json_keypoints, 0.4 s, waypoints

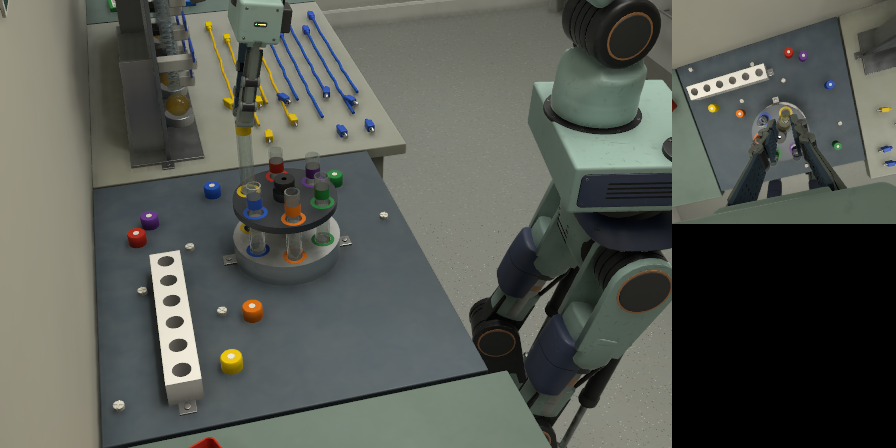R 572 27 261, 17 4 -99, 22 -98 0, 23. Camera 462 1125 853, -2 -80 -59, -100 3 -1
{"arm": {"points": [552.0, 22.8, 379.4, 567.5, 48.3, 261.2, 576.9, 6.5, 261.2]}}

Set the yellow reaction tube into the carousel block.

{"arm": {"points": [551.4, 23.0, 327.2, 569.7, 38.5, 209.1, 574.2, 18.2, 209.0]}}
